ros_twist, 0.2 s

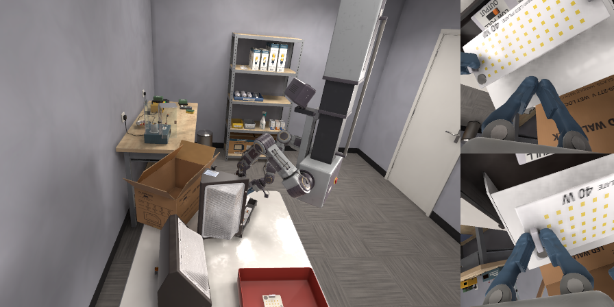R 396 27 145, 62 31 -72, -33 94 13, 7. L 422 135 215, 17 2 -98, 53 84 11, 0. Base. Camera -235 1349 1123, 46 -77 -44, -84 -54 8

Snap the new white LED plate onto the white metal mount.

right_twist: {linear: {x: 0.088, y: 0.019, z: -0.033}, angular: {x: 0.00, y: 0.00, z: 0.00}}
right_gripper: {position: 0.000}
left_twist: {linear: {x: -0.016, y: -0.010, z: -0.116}, angular: {x: -0.08, y: -0.35, z: -0.15}}
left_gripper: {position: 0.001}
cmd_vel: {linear: {x: 0.000, y: 0.000}, angular: {z: 0.00}}
